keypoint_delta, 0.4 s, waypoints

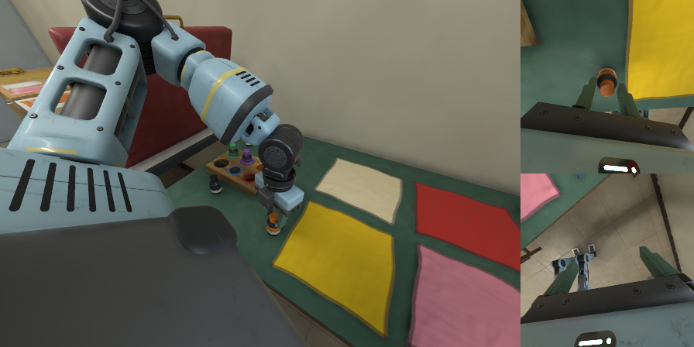R 413 263 -270, 1 100 1, 61 0 -79, 110. L 39 382 280, -1 100 0, 62 0 -78, 38. Base. Head 52 40. Camera 448, 0 64 77, 100 0 0

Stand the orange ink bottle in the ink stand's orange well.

L500500500495500506505500494 B500500500 E500500
